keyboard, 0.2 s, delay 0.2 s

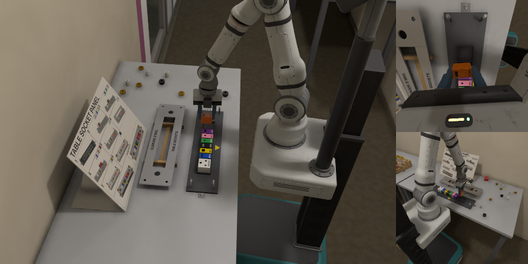R 51 1055 1236, 0 100 0, 100 0 -1, 44. Base. Camera 1145, 1 68 73, 100 -1 0

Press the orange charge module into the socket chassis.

> d1 f1 x10
